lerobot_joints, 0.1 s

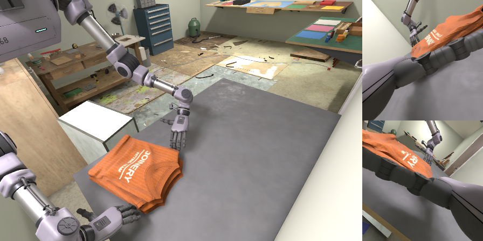R joints 23 10 46 61 -75 -103, 470 -209 32, 4 22 -98, 18 96 22, 89, tips 122 1 32, 26 104 125, 5 106 125, -16 106 121, -40 105 101. L joints 22 11 47 63 -76 -104, 460 223 29, 4 -22 -97, -17 96 -23, 90, tips 122 0 32, 26 -104 125, 5 -106 125, -16 -106 122, -40 -105 101. Torso joints 675. Base. Camera 837 -297 696, -42 64 -64, 88 47 -10
{"right_j1.pos": 23.3, "right_j2.pos": 9.5, "right_j3.pos": 46.5, "right_j4.pos": 61.4, "right_j5.pos": -74.8, "right_j6.pos": -103.2, "right_grip.pos": 93, "right_thumb_x.pos": 122.0, "right_thumb_y.pos": 0.9, "right_thumb_z.pos": 31.8, "right_index_x.pos": 25.8, "right_index_y.pos": 104.2, "right_index_z.pos": 124.9, "right_middle_x.pos": 5.0, "right_middle_y.pos": 106.3, "right_middle_z.pos": 125.4, "right_ring_x.pos": -16.1, "right_ring_y.pos": 106.3, "right_ring_z.pos": 121.3, "right_little_x.pos": -40.5, "right_little_y.pos": 105.4, "right_little_z.pos": 101.1, "left_j1.pos": 21.9, "left_j2.pos": 11.0, "left_j3.pos": 47.4, "left_j4.pos": 63.2, "left_j5.pos": -75.6, "left_j6.pos": -104.4, "left_grip.pos": 94, "left_thumb_x.pos": 121.7, "left_thumb_y.pos": 0.0, "left_thumb_z.pos": 32.1, "left_index_x.pos": 25.7, "left_index_y.pos": -103.7, "left_index_z.pos": 125.0, "left_middle_x.pos": 5.0, "left_middle_y.pos": -106.4, "left_middle_z.pos": 125.3, "left_ring_x.pos": -16.1, "left_ring_y.pos": -106.3, "left_ring_z.pos": 122.0, "left_little_x.pos": -40.3, "left_little_y.pos": -104.8, "left_little_z.pos": 101.5, "t1.pos": 675.2, "forward.pos": 0.0, "left.pos": 0.0, "turn_left.pos": 0.0}

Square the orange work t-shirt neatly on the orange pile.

{"right_j1.pos": 23.2, "right_j2.pos": 9.0, "right_j3.pos": 46.9, "right_j4.pos": 60.8, "right_j5.pos": -75.0, "right_j6.pos": -103.0, "right_grip.pos": 93, "right_thumb_x.pos": 122.0, "right_thumb_y.pos": 0.7, "right_thumb_z.pos": 31.5, "right_index_x.pos": 26.1, "right_index_y.pos": 105.2, "right_index_z.pos": 124.8, "right_middle_x.pos": 5.0, "right_middle_y.pos": 105.8, "right_middle_z.pos": 125.3, "right_ring_x.pos": -15.7, "right_ring_y.pos": 106.3, "right_ring_z.pos": 121.3, "right_little_x.pos": -40.4, "right_little_y.pos": 105.9, "right_little_z.pos": 101.0, "left_j1.pos": 22.2, "left_j2.pos": 10.5, "left_j3.pos": 47.4, "left_j4.pos": 62.5, "left_j5.pos": -76.0, "left_j6.pos": -104.4, "left_grip.pos": 93, "left_thumb_x.pos": 121.8, "left_thumb_y.pos": -0.3, "left_thumb_z.pos": 32.3, "left_index_x.pos": 25.9, "left_index_y.pos": -104.8, "left_index_z.pos": 125.0, "left_middle_x.pos": 5.0, "left_middle_y.pos": -106.8, "left_middle_z.pos": 125.3, "left_ring_x.pos": -15.7, "left_ring_y.pos": -106.0, "left_ring_z.pos": 121.7, "left_little_x.pos": -40.9, "left_little_y.pos": -106.3, "left_little_z.pos": 101.0, "t1.pos": 675.2, "forward.pos": -0.1, "left.pos": 0.0, "turn_left.pos": 0.0}
